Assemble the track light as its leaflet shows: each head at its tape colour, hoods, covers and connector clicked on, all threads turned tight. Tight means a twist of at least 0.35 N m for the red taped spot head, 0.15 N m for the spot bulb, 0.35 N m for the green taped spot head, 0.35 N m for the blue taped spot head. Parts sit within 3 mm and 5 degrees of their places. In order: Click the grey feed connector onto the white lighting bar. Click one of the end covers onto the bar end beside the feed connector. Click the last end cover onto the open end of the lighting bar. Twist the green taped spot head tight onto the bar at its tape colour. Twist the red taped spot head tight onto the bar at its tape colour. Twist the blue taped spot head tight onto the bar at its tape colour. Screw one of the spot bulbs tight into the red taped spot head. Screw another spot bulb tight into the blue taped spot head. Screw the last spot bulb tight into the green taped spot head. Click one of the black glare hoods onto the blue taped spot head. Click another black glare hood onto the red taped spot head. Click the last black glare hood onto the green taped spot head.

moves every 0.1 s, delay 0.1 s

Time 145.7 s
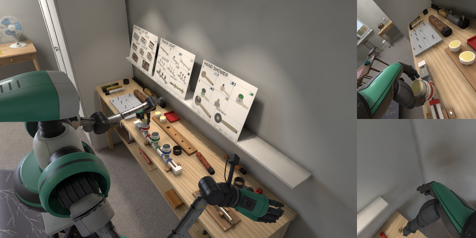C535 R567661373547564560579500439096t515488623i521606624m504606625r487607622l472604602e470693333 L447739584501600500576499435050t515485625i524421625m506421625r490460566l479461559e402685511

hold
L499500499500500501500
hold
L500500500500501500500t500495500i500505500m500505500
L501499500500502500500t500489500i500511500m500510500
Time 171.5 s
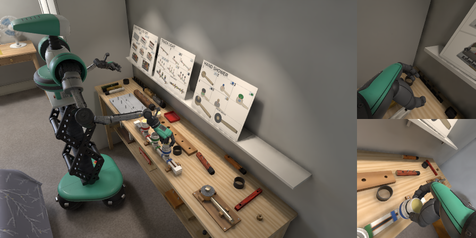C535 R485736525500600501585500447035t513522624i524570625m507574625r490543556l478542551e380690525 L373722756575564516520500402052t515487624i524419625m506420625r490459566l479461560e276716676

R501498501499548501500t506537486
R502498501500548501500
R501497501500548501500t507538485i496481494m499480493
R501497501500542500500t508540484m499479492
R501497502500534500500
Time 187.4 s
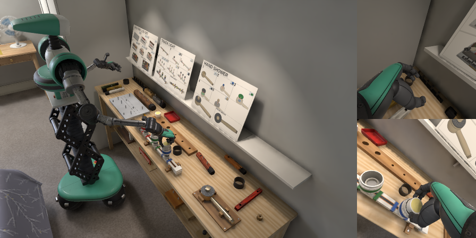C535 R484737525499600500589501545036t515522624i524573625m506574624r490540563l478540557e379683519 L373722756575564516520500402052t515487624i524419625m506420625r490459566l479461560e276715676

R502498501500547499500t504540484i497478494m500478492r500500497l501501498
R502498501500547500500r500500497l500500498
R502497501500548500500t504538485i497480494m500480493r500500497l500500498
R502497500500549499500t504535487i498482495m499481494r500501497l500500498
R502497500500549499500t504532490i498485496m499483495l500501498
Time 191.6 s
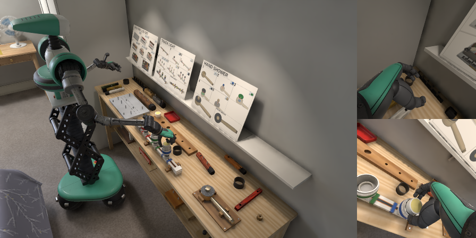C535 R484737525500600499579501561049t515515624i524578625m506579625r490541565l479539559e387680521 L373722756575564516520500402052t515487624i524419625m506420625r490459566l479461560e276715676

R500500501501478501500
R500498500
hold
R499499500500500500500
hold
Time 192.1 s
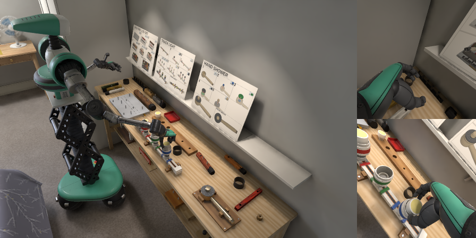C535 R484737525500600500561500580049t515515624i524578625m506579625r490540566l479539559e393678525 L373722756575564516520500402052t515487624i524419625m506420625r490459566l479461560e276715676

R500500500t500502500i500498500m500498500
R500500500500501500500t500507500i500493500m500492500
R500500500500503500500t500512500i500488500m500488500
R500500500500513500500t500503500i500498500m500498500
R500500499500526500500t501515497i499496499m499495498r500500499l500500499
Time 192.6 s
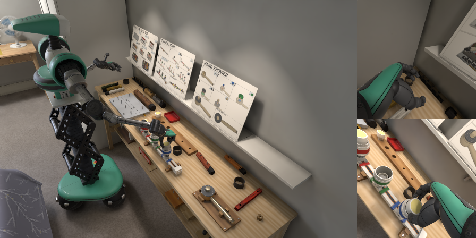C535 R484736525500600500564500577038t515519625i524571626m507573626r490540566l479539559e390679523 L373722756575564516520500402052t515487624i524419625m506420625r490459566l479461560e276715676

R500501499500537499500t503532490i498489496m499487494r500500497l500500497e466514485
R500500500500544499500t505541483i497481494m499480491l501500497e468525497
R501499500500548499500t504539485r500500497e475528506
R502498500500549499500t504540484i497478494m499476491r500500497l501501498
R502498500500550499500l501501498
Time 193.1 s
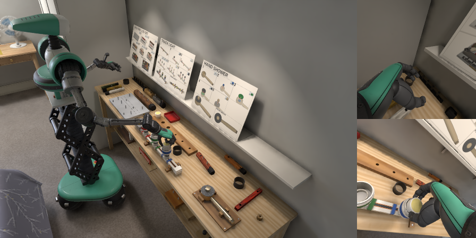C535 R484737525500600500599500513035t516523624i523572625m506574625r490540562l479539556e376690522 L373722756575564516520500402052t515487624i524419625m506420625r490459566l479461560e276715675

R503498500500551499500r500500497l500500498
R502498500500551500500i498478493m501477491l500500498
R502498500500551500500t503541483m501478491r500501497l500500498
R502497500499547500500
R502497500499539500500l500501498
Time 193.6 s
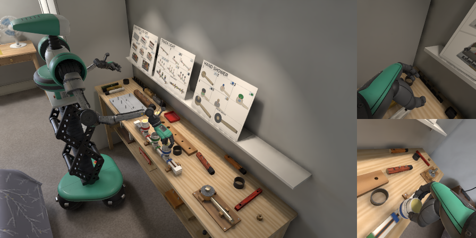C535 R485737525500600501569501427035t515522624i524571625m506573625r490540558l479540553e384696535 L373722756575564516520500402052t515487624i524419625m506420625r490459566l479461560e276715675

R501497500499526500500
R501497500499512500500r499501499
hold
hold
Rt506541483i498480494r500502499l500501500
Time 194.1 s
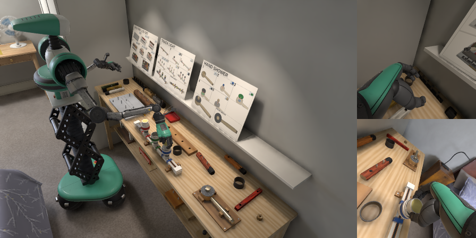C535 R485738525500600500542500409035t513522624i524571625m506573625r490542557l478541551e389696540 L373722756575564516520500402052t515487624i524419625m506420625r490459566l479461560e276715676

R500497500500505500500
R501497500500511500500
R501497501499514500500
R501497501499514500500t507540484i497481494
R501497501500514500500
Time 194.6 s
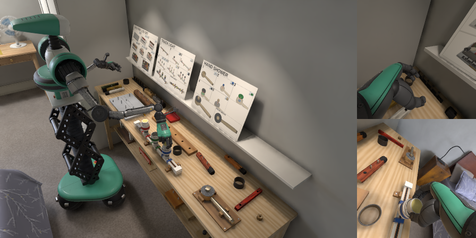C535 R485738524500600500527500404035t513522624i524570625m506573625r490543556l478542551e393695545 L373722756575564516520500402052t515487624i524419625m506420625r490459566l479461560e276715676

R500497501500514500500
R500497501499514500500
R501497501499514500500
R501497501500514500500
R501497501500513499500
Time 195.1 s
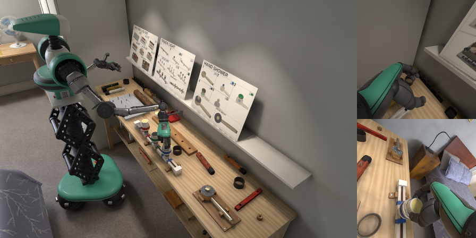C535 R485738524500600500501500400035t513522624i524570625m506573626r490543556l478542551e399691550 L373722756575564516520500402052t515487624i524419625m506420625r490459566l479461560e276715676

R501497501500514500500
R501497502500514500500t509539484m499478491
R500496502499514500500
R500496502499514500500
R501496502500514500500
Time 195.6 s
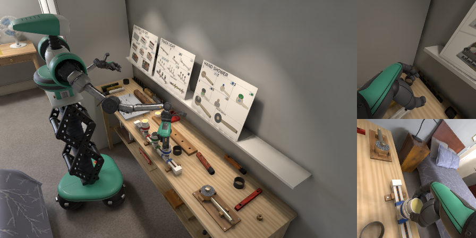C535 R485738524500600500476500403035t512522624i524571625m506574626r490543556l478542551e406685556 L373722755575564516520500402052t515487624i524419625m506420625r490459566l479461560e276715676

R501496502500513500500t510539484m499476491
R500496502500509500500
Rt512539484i497480494m500475490
R500496502
hold
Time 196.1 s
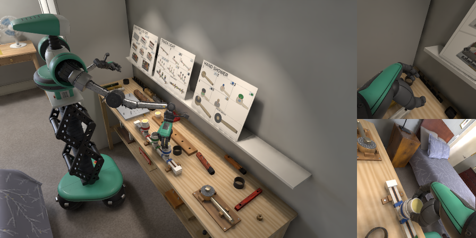C535 R485738524500600500462500408035t511523624i524571625m507575626r490543556l478542551e410679558 L373722755575564516520500402052t515487624i524419625m506420625r490459566l479461560e276715676

R499499501500500500500
hold
Rt513539484
hold
R500500500500500500500
hold
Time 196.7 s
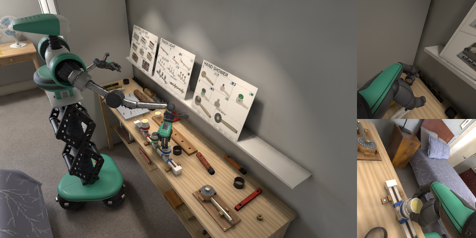C535 R485738524500600500463500407035t513523624i524571625m507574626r490543556l478542551e410680558 L373722756575564516520500402052t515487624i524419625m506420625r490459566l479461560e276715676

hold
hold
R500499501t512538485i497481494m498477491
R501498501t506519496i499491498m499488497
R501496502500498500500t500499500i500500501m501500500
R501496502500489500500i500501500m501501500
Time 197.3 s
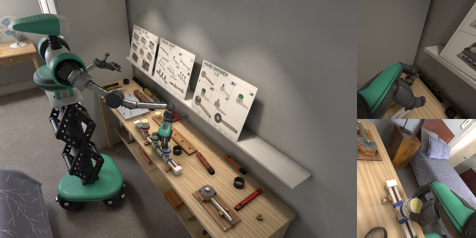C535 R485738524500600500463500407036t513522624i524571625m507575626r490543556l478542551e409681558 L373722756575564516520500402052t515487624i524419625m506420625r490459566l479461560e276715676

R500498502500478500500t500499500i500501500m501501500
R498500502500468500500t499498499i500502499m500501499
R498501501501462500500t499496499i500503499m500502499
R498501500501460501500t500492500i499508500m499506499r500500503l500500502
R499500500500460500500t502494500i499506500r500498506l501498505
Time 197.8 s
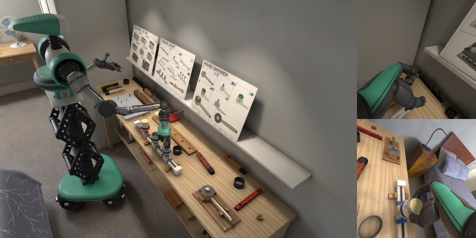C535 R486737524500600500515500401044t513518623i524575625m508579625r490543556l478542551e394695546 L373722756575564516520500402052t515487624i524419625m506420625r490459566l479461560e276715676

R499500500500465500500t502497501i500502500m499502500r500499503l500499503
R499500500500472500500i500499500m499497500r500498505l501498505
R499500500500484500500r500499504
Rt501501500m500497500r500499504
Rl500500502
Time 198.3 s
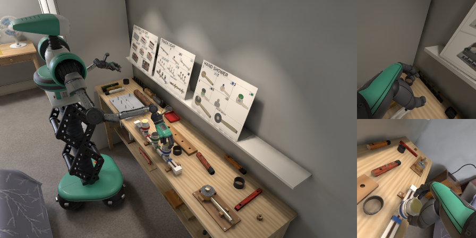C535 R485737525500600499561500421051t515514624i524579625m506580625r490541564l479539558e384697537 L373722756575564516520500402052t515487624i524419625m506420625r490459566l479461560e276715676

Rt500501500r500500502
Rt500502500i500497500m500497500
R500500500500501500500t500508500i500492500m500492500
R500500500500503500500t500512500i500488500m500488500
R500500500500507500500t500508500i500496500m500496500
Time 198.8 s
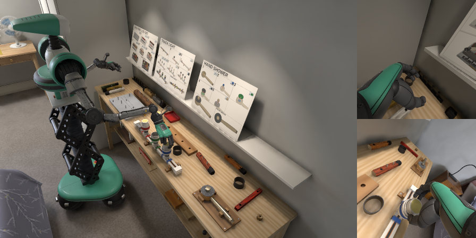C535 R485737525500600500560500420040t515519624i524573625m506575626r490541566l478539560e385697538 L373722756575564516520500402052t515487624i524419625m506420625r490459566l479461560e276715676

R500500500500512500500t501509498i499498499m500495498r500500499l501500499
R500500501500514500500t503526492i498491497m499488495r500500497l500500497
R500500500500514500500t506540484i498482494m499479491l501500497
R500499499500514500500r500500497
R500499499500514500500t510541483i497479494m498474490r500500497l501501498
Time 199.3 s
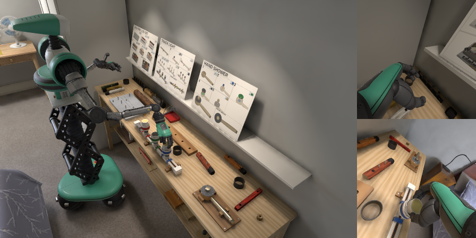C535 R486737525500600500541500409035t511522624i524570625m507575625r490541563l479539557e390696543 L373722756575564516520500402052t515487624i524419625m506420625r490459566l479461560e276715675

R499499500500511500500t511541483l500500498
R499499500500507500500t512541483r500500497l500500498
R499499500500506500500t513541483l500500498
R499499500500499500500r500501497l500501498
hold
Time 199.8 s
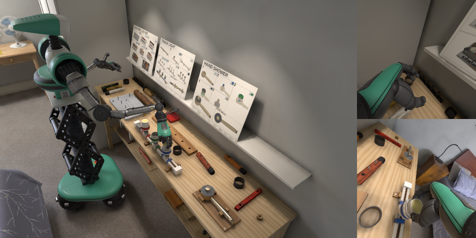C535 R486737525500600500528500404035t509522624i524569625m506575625r490540559l479540554e392696545 L373722756575564516520500402052t515487624i524419625m506420625r490459566l479461560e276715676

Rt515542482r500501498l500501498
hold
Rr500501498
Rt509525493i498489497m500485496r500501499
Rt501502500i500499500m500498500r500500501l500500501
R499498500t500499500i500501500m500501500
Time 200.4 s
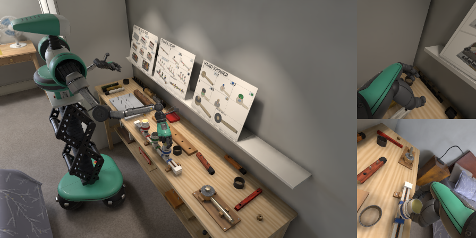C535 R486737525500600500531500405036t510521624i524570625m506575626r490542557l478541552e392696545 L373722756575564516520500402052t515487624i524419625m506420625r490459566l479461560e276715676

Rt500499500i500501500m499501500
R499491501500500500500t500499500i500502500m499501500
R499479502500498500500t500498500i499502500m500502500
R498472511500495500500t502492500i499507500m500507499r500500502l501499502
R495475528500491500500t503491500i500509500m501508499r500498503l501499504
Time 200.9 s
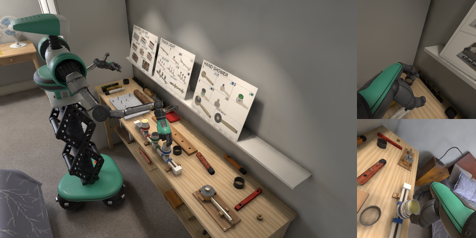C535 R485730527500600500534500406045t510517624i524575625m506579626r490542558l478541553e392696544 L373722756575564516520500402052t515487624i524419625m506420625r490459566l479461560e276715676

R492482542500488500500t504494500i500507500m501505500r500497504l500500503
R491490549500486500500t503498500m501500500r500498503l500500503
R491496551500486500500m500498500
R492500552501486501500m500498500r500500502l500500502e495507508
R492502552501486501500e497506508
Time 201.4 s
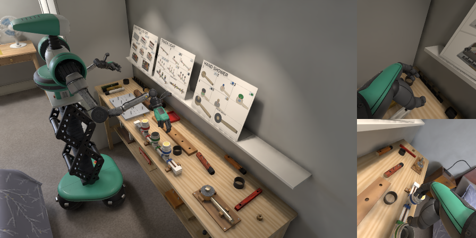C535 R481725552500600500556499417056t514511624i524582625m506583625r491539563l478540557e388700547 L373722756575564516520500402052t515487624i524419625m506420625r490459566l479461560e276715676

R491502552500486500500r500500502l500500501
R491502552500486500500r500501502l501499502
R491502552501485500500
R491502552501485500500l500499501
R491502551501486500500
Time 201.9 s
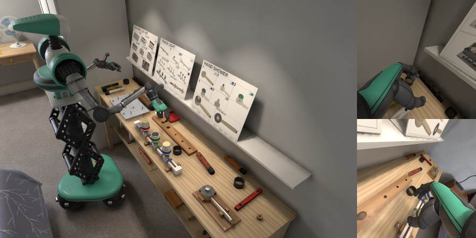C535 R476726581500600499576499436056t514511624i524582625m507582625r491540566l479539560e387704554 L373722756575564516520500402052t515487624i524419625m506420625r490459566l479461560e276716676

R491502551501486500500
R491503552500486500500
R491503552500486500500e504500517
R491502552501486500500
R491503551501485500500
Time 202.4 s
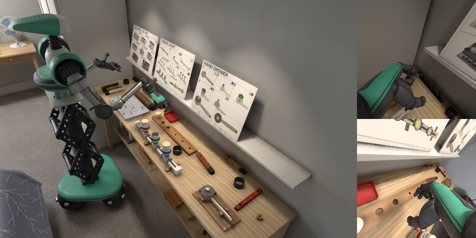C535 R472728609500600500591500458056t514511624i524582625m507582625r491540566l478539560e388704564 L373722756575564516520500402052t515487624i524419625m506420625r490459566l479461560e276715676

R491506551500485500500
R491508550500486500500
R492512547501487500500
R493517536501489500500
R496522521500492500500
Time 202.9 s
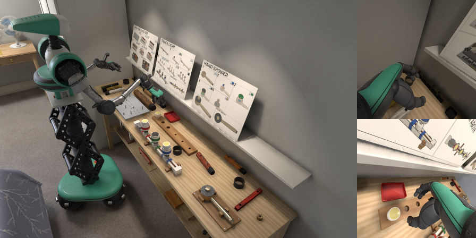C535 R467734634500600499598500481056t514511624i524582625m507582625r491540566l478539560e389705575 L373722756575564516520500402052t515487624i524419625m506420625r490459566l479461560e276715675

R498521509500496500500
R499511501501498500500
hold
hold
R500500500
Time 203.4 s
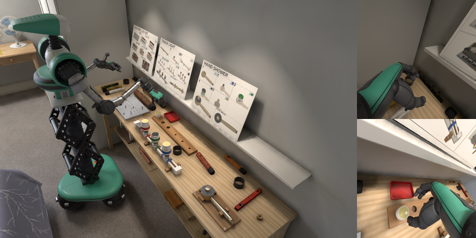C535 R467740636500600500599500486056t514511624i524582625m507582625r491540566l478539560e387705575 L373722756575564516520500402052t515487624i524419625m506420625r490459566l479461560e276715675

R499503500
R497510500
R496516500
R495519500
R495520500
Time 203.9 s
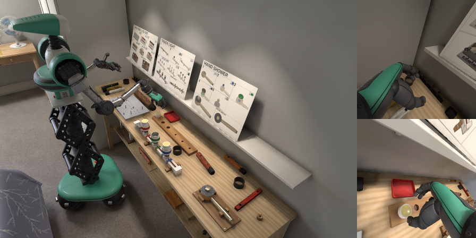C535 R465746636500600500599500486056t514511624i524582625m507582625r491540566l478539560e385707575 L373722756575564516520500402052t515487624i524419625m506420625r490459566l479461560e276715676

R497520500
R499518500e499501498
R499516500
R500514500
R500511501
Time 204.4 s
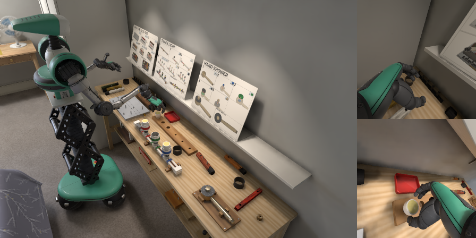C535 R465755636500600500599500486056t514511624i524582625m507582625r491540566l478539560e384708574 L373722756575564516520500402052t515487624i524419625m506420625r490459566l479461560e276716676

R500508500
hold
hold
hold
Rt501505500i500495500m500495500
Rt501511500i500489500m500489500
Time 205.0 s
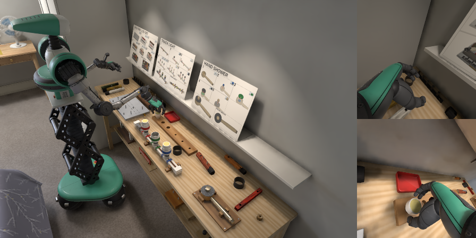C535 R465758636500600500599500486054t515512624i524581625m507581626r491540566l478539560e384708574 L373722756575564516520500402052t515487624i524419625m506420625r490459566l479461560e276716676

Rt500512500i500488500m500488500
Rt500511500i500489500m500489500
Rt500504500i500498500m500497499
Rt502522495i499491498m499491496r499501498l500500498
Rt504538487i498484495m499484493r500500497l501500497
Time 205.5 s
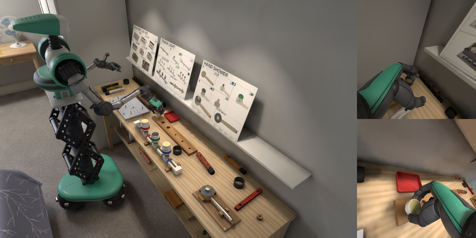C535 R465757636500600500599500486038t515519625i524571626m506572626r490540565l478539559e384708574 L373722756575564516520500402052t515487624i524419625m506420625r490459566l479461560e276716676

Rt505543483i497480494m499480492r500500497
R500494500t505543482i497477492m499477491r500500497l501501497
R500480500500498500500i497476492m500476490r500500497
R502468496500494500500t504542482r500500497l500500498
R504460489500489500500m500476491r500500497l500500498
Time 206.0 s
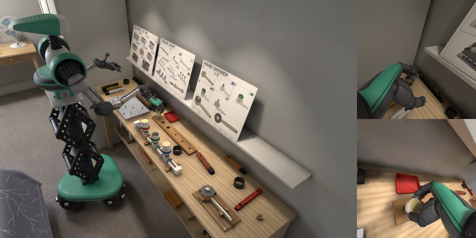C535 R465750635500600500599500490035t516521624i525571626m507572625r490540560l479540555e385707572 L373722756575564516520500402052t515487624i524419625m506420625r490459566l479461560e276716676

R508458482500485500500t504541483i496478493m498477491l500500498
R511458477500483500500t504540484m498478492r500501498l500501498
R512460473500482500500t504539485i497479493l500501498e513486467
R512461472500482500500t504538485m501479492r499501498
R513462470500482500500t503538486i498479494r499501499l500501499
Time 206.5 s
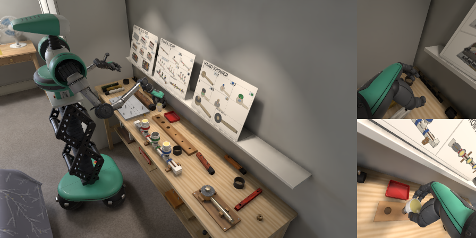C535 R470728623500600500598500521035t516521624i524570626m505572626r490541557l478541552e391701557 L373722756575564516520500402052t515487624i524419625m506420625r490459566l479461560e276715676

R513464468500482500500i497480494l500501499
R511467465500482500500t503538486m499480492r500502499
R509471461500482501500
R506477457500482501500
R503483454500482500500
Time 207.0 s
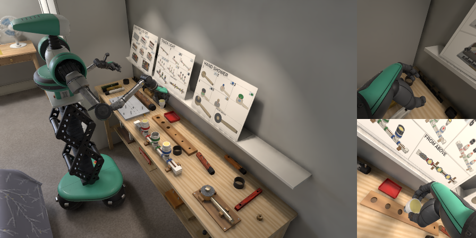C535 R475711604500600500585500553035t515521624i524571626m505572625r490543556l478542551e393692540 L373722756575564516520500402052t515487624i524419625m506420625r490459566l479461560e276715676

R499490452500483500500
R495497451500483501500
R492503451499482501500e484496479
R490507452499482500500
R489512453500482501500
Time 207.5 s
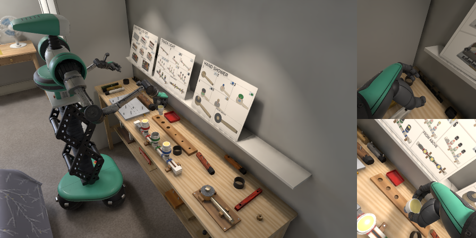C535 R472709578501600500563499578035t515521624i524571626m505572625r490543556l478542551e385688526 L373722756575564516520500402052t515487624i524419625m506420625r490459566l479461560e276715676

R488515453499482501500
R488519456499483501500
R489523459499483501500
R491525468499485501500
R495526482499490501500
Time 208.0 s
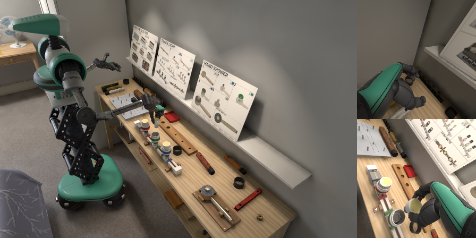C535 R466719556501600500535499594035t515521624i524571626m505572625r490543556l478542551e379687522 L373722756575564516520500402052t515487624i524419625m506420625r490459566l479461560e276715676

R498522493500495501500
R499512499
hold
R499499500499500500500
hold
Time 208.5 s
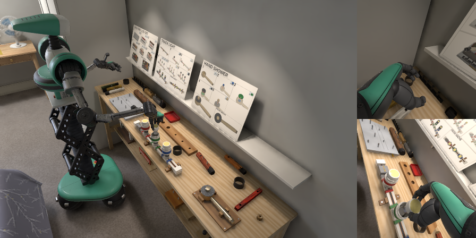C535 R466725554500600500531500595035t515521624i524571626m505572625r490543556l478542551e379688523 L373722756575564516520500402052t515487624i524419625m506420625r490459566l479461560e276715676

R499500500
R498502500
R497503500
R498504500
R500504500
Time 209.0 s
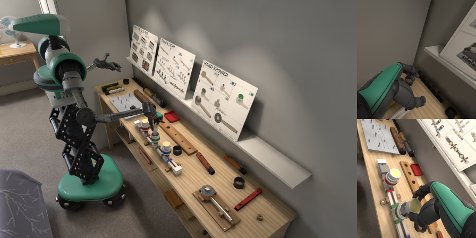C535 R465727554500600500531500595035t515521624i524571626m505572625r490543556l478542551e378689522 L373722756575564516520500402052t515487624i524419625m506420625r490459566l479461560e276715676

R500505500
R500505500
R500505500
R500505500
R500505500
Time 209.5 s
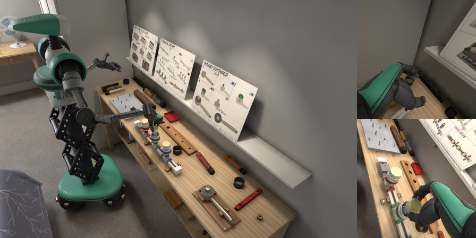C535 R465730554500600500531500595035t515521624i524571626m505572625r490543556l478542551e378690523 L373722756575564516520500402052t515487624i524419625m506420625r490459566l479461560e276715676

R499505500
R499505500
R500505500
R500505500t502538486i497479494m501480493
R500505500
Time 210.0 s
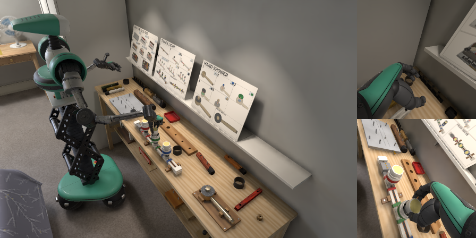C535 R465733554500600500531500595035t515521624i524571626m506572626r490543556l478542551e378690524 L373722756575564516520500402052t515487624i524419625m506420625r490459566l479461560e276715676

R500505500
R500504501
R500504501t503536487i497480494m499480493
R500505500
R500499500t505535488i497481494
